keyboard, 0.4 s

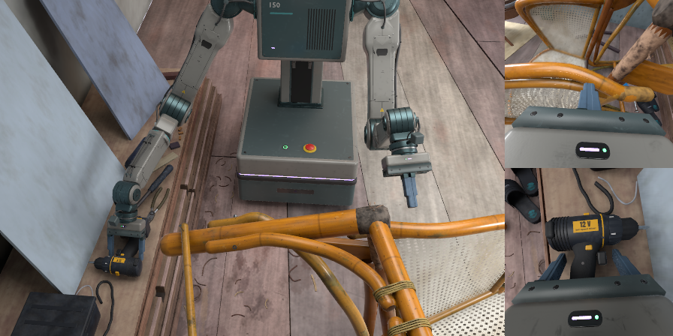R -443 1451 1099, -8 85 -51, -99 0 15, 88. L 367 1044 938, 9 58 -81, -99 0 -10, 0. Camera 1475, -2 70 72, 100 3 0

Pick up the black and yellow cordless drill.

R> f2 s1 L> f2
